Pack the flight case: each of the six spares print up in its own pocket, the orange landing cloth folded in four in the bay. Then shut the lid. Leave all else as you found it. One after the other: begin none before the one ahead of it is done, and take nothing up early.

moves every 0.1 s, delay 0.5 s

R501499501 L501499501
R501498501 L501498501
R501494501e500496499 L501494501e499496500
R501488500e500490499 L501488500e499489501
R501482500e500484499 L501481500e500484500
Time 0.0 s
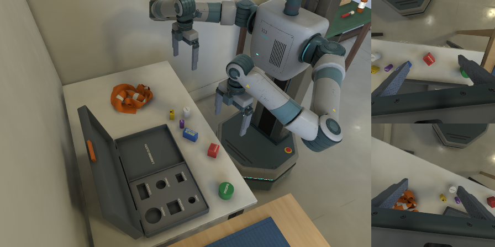C548 R501692519500600500562500421128e470662589 L545700430500600500562500421128e612669393

R501476500e500479498 L501475500e499479501
R501471501e500475498 L501471501e498474501
R501466501e500471498 L501466501e498470501
R501466501e500470498 L501467501e498469501
R501467500e500470499 L501467501e499469501
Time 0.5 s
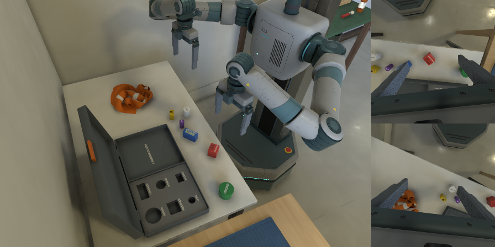C548 R501690519500600500562500421128e470661589 L545698430500600500562500421128e612667393

R501469500e500471499 L501470500e500470500
R501470500e500472499 L501470500e500472500
R501472500e500474499 L501472500e499474501
R501472501e500474499 L501472501e499474501
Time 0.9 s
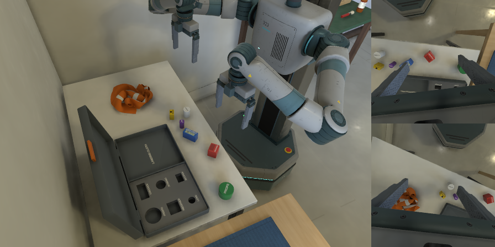C548 R501681520500600500562500421128e470653588 L545688430500600500562500421128e612659393

R501471501e500473499 L501471501e499473501
R501469501e500471499 L501469501e499471501
R501469500e500470499 L501468501e499471500
R502471500e500472499 L501470501e499472500
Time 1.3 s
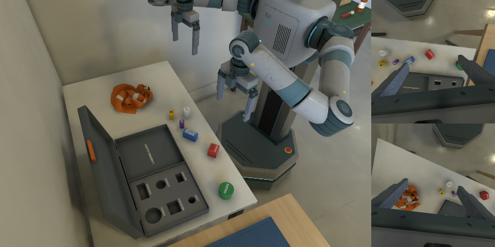C548 R501671519500600500562500421128e470642588 L545679430500600500562500421128e612649393

R502473500e499475498 L501473501e499476501
R501474501e500476499 L501474500e499476500
R501475501e500477499 L501475500e499477500
R501476501e500479499 L501477500e499477501
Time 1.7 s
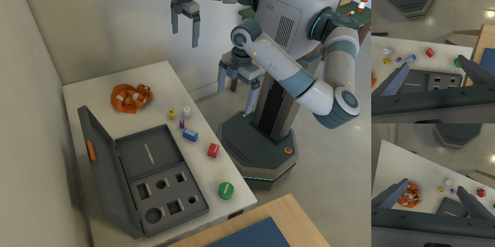C548 R501661520500600500562500421128e470633588 L545669430500600500562500421128e612639393

R501474501e500476499 L501474501e499476500
R501474500e500476499 L501475501e499475501
R501473500e500475499 L501473501e499474501
R501473501e500475499 L502473501e500475500
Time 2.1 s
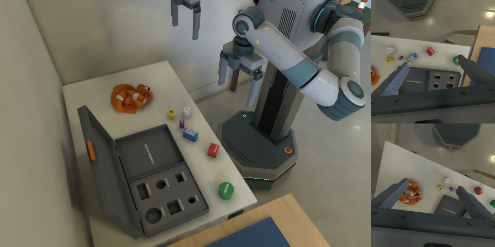C548 R501651519500600500562500421128e470622588 L545659430500600500562500421128e612628393

R501474501e500475500 L501474501e500475500
R502479501e500478500 L501478501e500478500
R502485500e500485500 L501484500e499484501
R501491500
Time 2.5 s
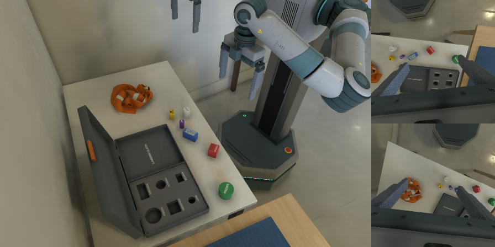C548 R501644519500600500562500421128e470616588 L545652430500600500562500421128e612622393

hold
hold
R501498501
hold
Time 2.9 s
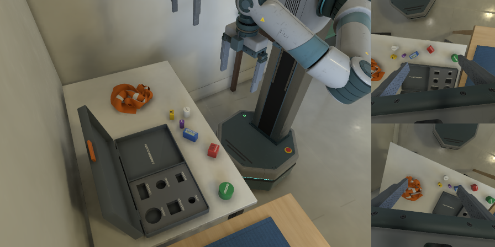C548 R501637519500600500562500421128e470607589 L545644430500600500562500421128e612614393

hold
B502500498
L501499501 B509501492
B518501484
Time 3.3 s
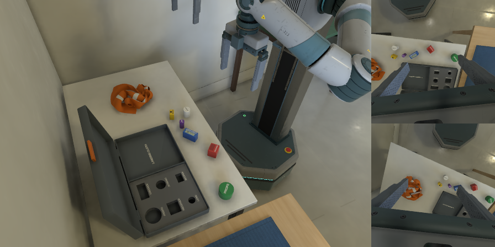C548 R501635519500600500562500421128e470605589 L545643430500600500562500421128e612612393

B528501475
B536501468
B542502462
B547502458
B549502455
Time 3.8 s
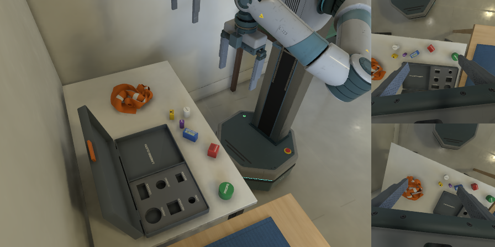C548 R500635520500600500560500420128e469605589 L543643430500600500560500420128e610612392

B550502455
B548501456
B545501459
B540501464
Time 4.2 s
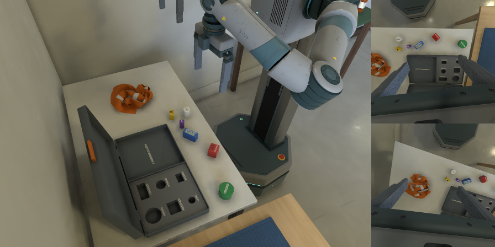C548 R482636523500600500551500414128e460605596 L514643428500600500551500414128e576612383

B533502470
B524501478
B514501486
hold
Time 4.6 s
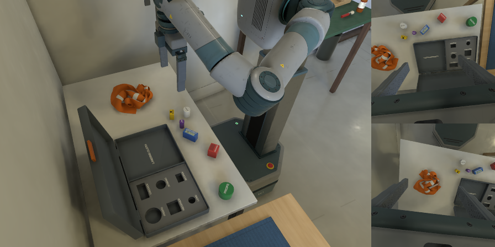C548 R466635528500600500541500409128e454605602 L487643431500600500541500409128e548612379

hold
hold
hold
hold
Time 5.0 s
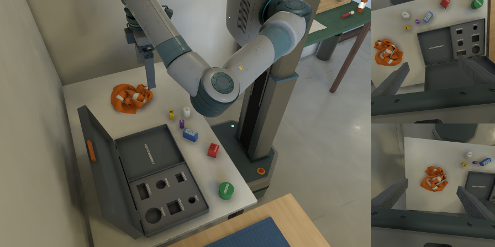C548 R454636534501600500533500406128e448605609 L468643435501600500533500406128e522612378

hold
hold
hold
Re500500499 L510507495500500500464e511496491
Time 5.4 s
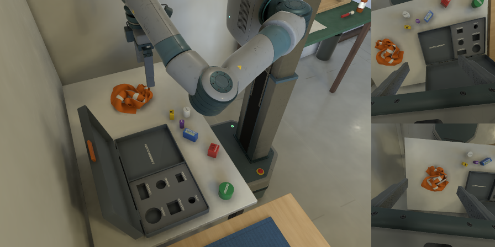C548 R455635534500600500533500406128e448605610 L468643435500600500533500406128e519612378

L517517488e524489480
L527530479500499500500e541485471
L535538473e552485465
L541544469e557493465
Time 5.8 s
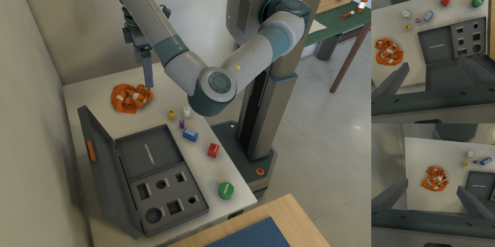C548 R454636534500600500533500406128e448605610 L467643435500600500533500406128e519612378

L543547468501499500500e556506469
R501499500 L543547468
L543548468500499500500
L543547468500498500500
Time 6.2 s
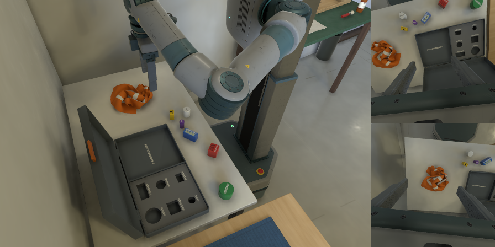C548 R455635534500600500533500406128e448605610 L473649431500600500533499406092e525609373

L543547468
L543547468
L543547468500499500500
L543547468
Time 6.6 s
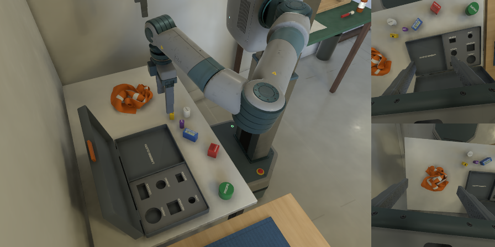C548 R455635534500600500533500406128e448605610 L486665420500600500534500406092e544609363

L543547468
L543547468499499500500
L543547468
L542547468499498500500
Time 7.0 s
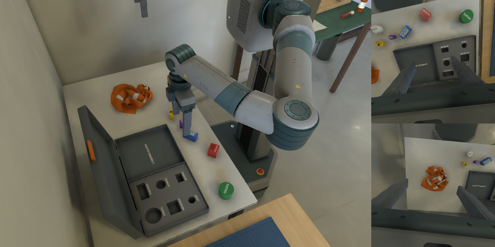C548 R455635534500600500533500406128e448605610 L500681410500600500536500407092e563616356

L543547468
L542547468
L542547468500499500500
L542547469
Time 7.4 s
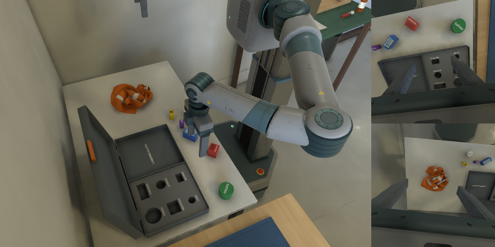C548 R455635534500600500533500406128e448605610 L515699397500600500537500407092e588620354

L540546471
L532541477499499501500
L522534484
L512522492
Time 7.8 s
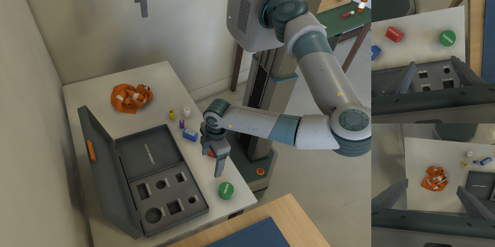C548 R455635534500600500533500406128e448605610 L527713388500600500538500407092e599620354

L506511497500500500500
hold
hold
hold
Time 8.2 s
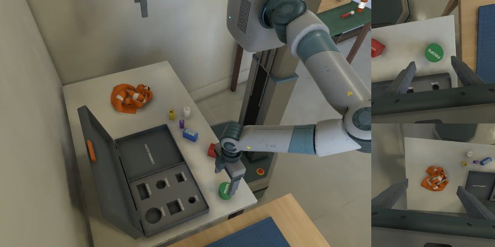C548 R455635534500600500533500406128e448605610 L540729378500600500539500408092e610619356

hold
hold
L500498502
L500497503
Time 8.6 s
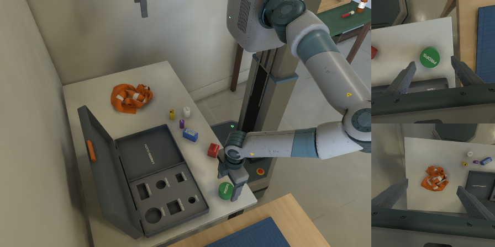C548 R455635534500600500533500406128e448605610 L541733377500600500539500408092e610619356

hold
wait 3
L501509504
L501519507
L502527508
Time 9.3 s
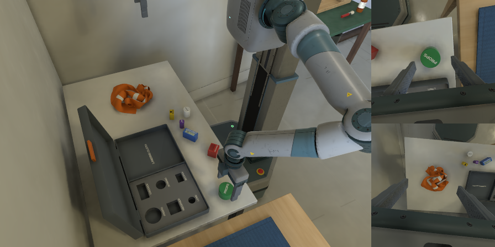C548 R455635534500600500533500406128e448605610 L541732377500600500539500408092e610619356

L501526505
L501519502
hold
hold
L501499501
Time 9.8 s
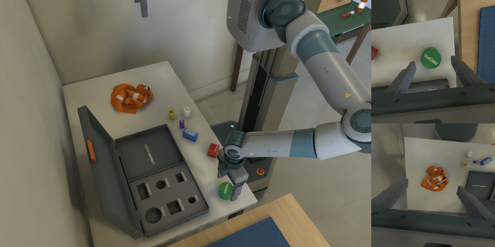C548 R455635534500600500533500406128e448605610 L541736379500600500539500408092e608622356

hold
hold
L501499501500499500460
L501499501500499500460
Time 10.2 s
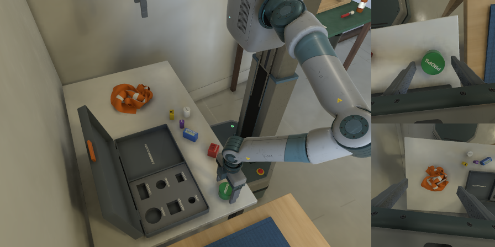C548 R455635534500600500533500406128e448605610 L541742379500600500539500408092e606624356

L501499501500500500460
L500499501499500500490
L500492501499500500490
L500480501500500500490
L496464499500500500500
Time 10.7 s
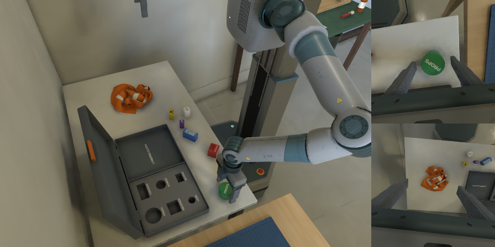C548 R455635534500600500533500406128e448605610 L541742379500600500539500408074e606624356

L489450497
L474451492
L457464485e476499496
L442481480e457510495
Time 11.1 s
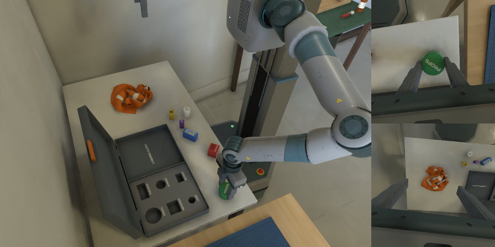C548 R455635534500600500533500406128e448605610 L541742379500600500539500408056e606624356

L434492477e447517496
L432497476e444519498
L432498476
L432498476
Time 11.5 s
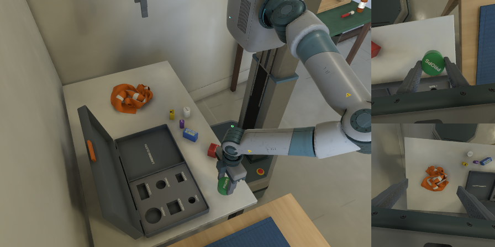C548 R455635534500600500533500406128e448605610 L538728378500600500540500408056e609619356

L433498476
L432498476
L432498476
L434502477e435511515
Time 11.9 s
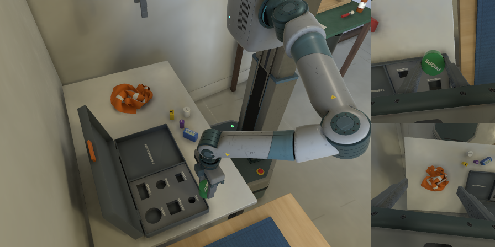C548 R454636533500600500533500406128e448605610 L515724370501600501539500408056e590625354

L439509478
L453517483
L471525489
L488525495
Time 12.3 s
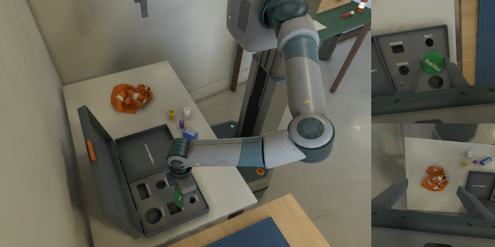C548 R455635534500600500533500406128e448605610 L493724361501600501539501408056e571630357

hold
L501507500
hold
hold
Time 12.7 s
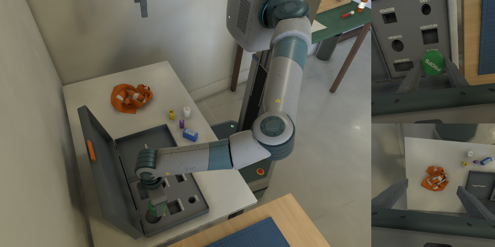C548 R455635534500600500533500406128e448605610 L475727355501600501539501408056e556633361

hold
hold
L502500502
L503501502
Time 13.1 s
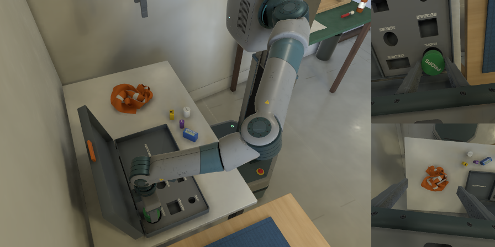C548 R455635534500600500533500406128e448605610 L472733354500600500539500408056e552637363

L503503502
L502504502
L501505501
L500506501
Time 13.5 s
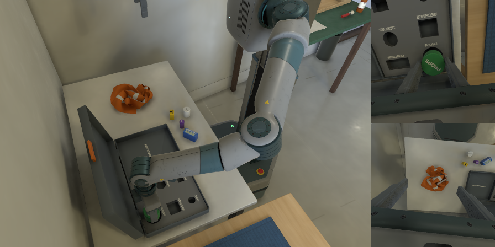C548 R455635534500600500533500406128e448605610 L472733354500600500539500408056e552637363

L501506501
L501506501
L501506501
L501506501
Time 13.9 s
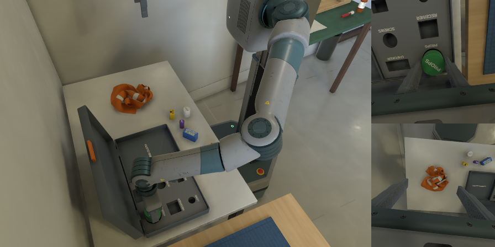C548 R455635534500600500533500406128e448605610 L472735354500600500539500408056e552637363

L501506501
L501506501
L501506500
L501505500
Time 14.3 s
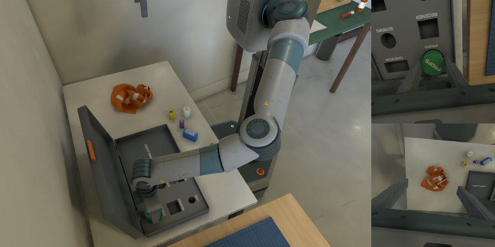C548 R455635534500600500533500406128e448605610 L472737354500600500540500408056e552639364

hold
hold
hold
L500501501499501499514
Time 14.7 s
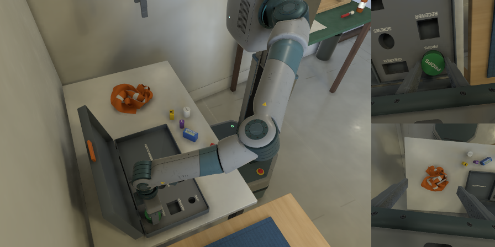C548 R455635534500600500533500406128e448605610 L472739354500600500539500408056e551640364

hold
hold
L501498501500500500500
L501496501
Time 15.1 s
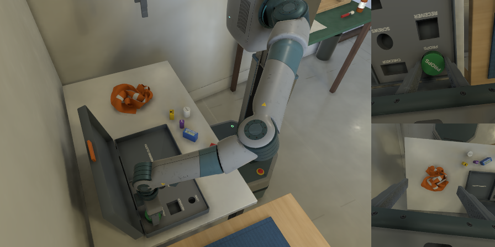C548 R455635534500600500533500406128e448605610 L472741354500600500539500408056e551641365

L501487501
L501477503
L503466513
L507461526
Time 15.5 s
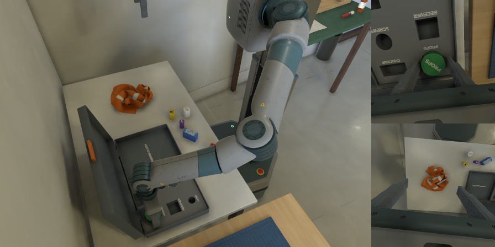C548 R455635534500600500533500406128e448605610 L472741354501600499539499408070e550641365

L511469543e514483491
L514481556
L516493565
L516498568
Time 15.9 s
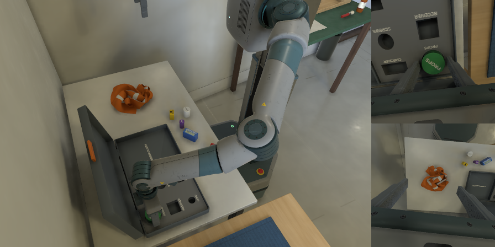C548 R455635534500600500533500406128e448605610 L472738354501600500539500408070e551640364

L516499569
L517500569
L518500569
L518500569e488510507
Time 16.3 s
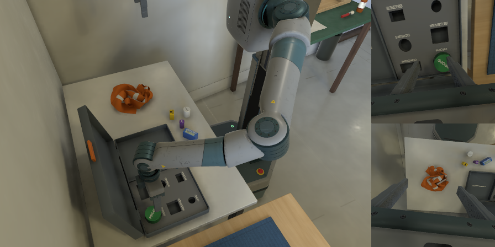C548 R455635534500600500533500406128e448605610 L475728365500600499539499408070e556634361

L517499569e483510509
L516499568e480511511
L516499568e477514513
L516500568e474516516
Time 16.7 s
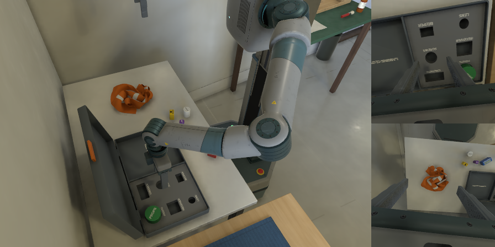C548 R455635534500600500533500406128e448605610 L481728390500600499539499408070e557636362

L517500568
L517499569
L517499568
L517499568
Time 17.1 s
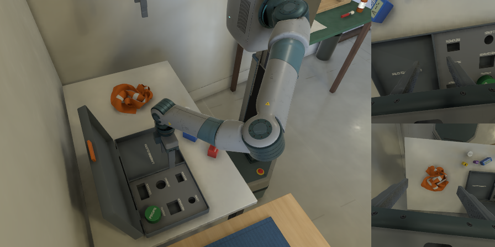C548 R455635534500600500533500406128e448605610 L485728410500600499539499408070e553639364

L517500568
L516499568500501500500e462523537
L517500568e461523541
L516500568e461523545
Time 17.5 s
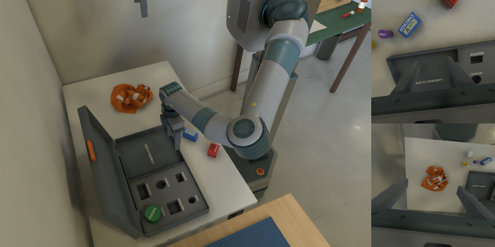C548 R455635534500600500533500406128e448605610 L490728432501600499539499408070e544644369

L517501567
L516501565
L514505554
L511509540
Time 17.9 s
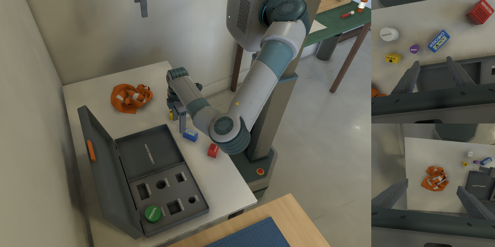C548 R455635534500600500533500406128e448605610 L496728454501600499539499408070e533652379

L507509523
hold
hold
hold
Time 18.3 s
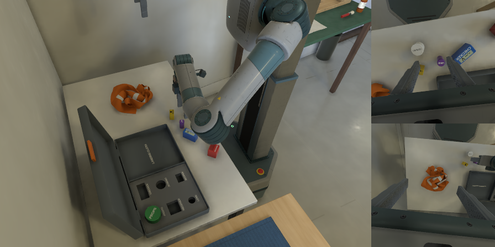C548 R455635534500600500533500406128e448605610 L501729476501600499538499408070e521661395

hold
hold
hold
hold
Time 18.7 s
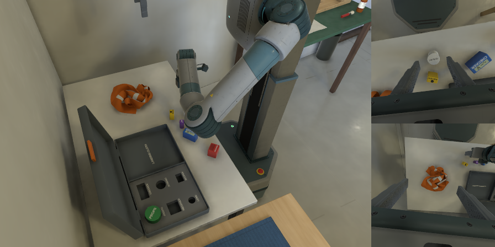C548 R455635534500600500533500406128e448605610 L503731487501600499538499408070e517666404

L501500498
L502500498
hold
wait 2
L501509499
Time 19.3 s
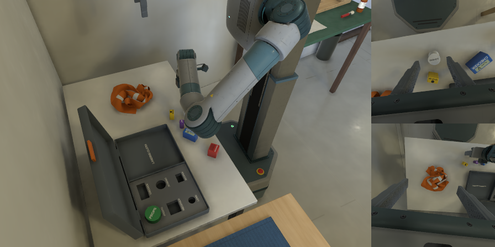C548 R455635534500600500533500406128e448605610 L503731487501600499538499408070e517666404

L501519498501499501500
L501527498
L502527498e509509498
L501519499
hold
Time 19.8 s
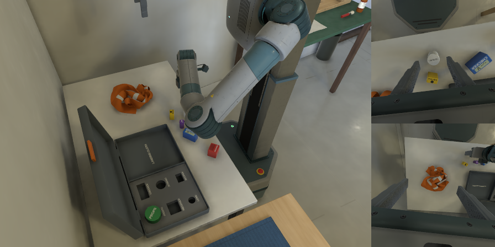C548 R455635534500600500533500406128e448605610 L503732486501600499538499408070e518666403

hold
hold
hold
L501499500500500500460
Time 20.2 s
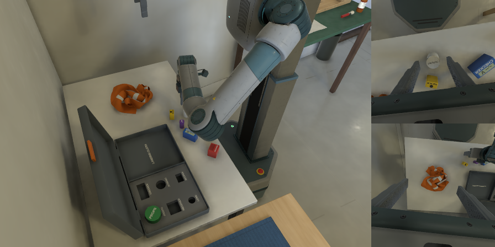C548 R455635534500600500533500406128e448605610 L503739486500600500539500408070e521669403

L501499500500500500460
L501499500500500500460
L501500500500500500463
hold
hold
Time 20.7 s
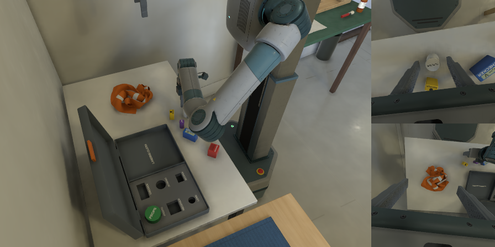C548 R455635534500600500533500406128e448605610 L503741486500600500539500408070e521670403

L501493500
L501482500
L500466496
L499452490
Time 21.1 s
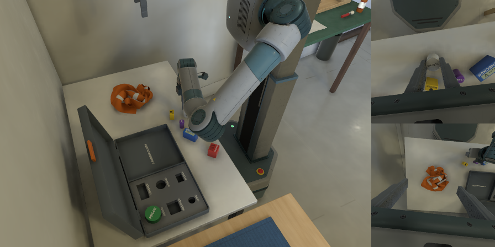C548 R455635534500600500533500406128e448605610 L503741486500600500539500408034e521670403

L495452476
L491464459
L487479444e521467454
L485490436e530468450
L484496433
